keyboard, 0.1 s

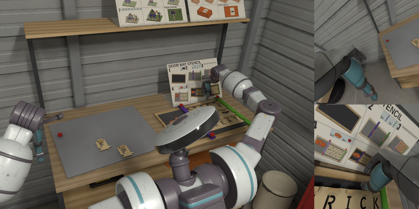R 398 939 1672, 2 100 -7, -15 7 99, 34, tips 22 31 153, 30 85 155, 6 85 155. L -431 719 795, -1 100 0, 66 0 -75, 119, tips 21 14 152, 30 -130 154, 6 -130 154. Base. Camera 1021, 3 53 85, 100 -6 0

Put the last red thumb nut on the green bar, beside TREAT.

R> a20 s12 x1
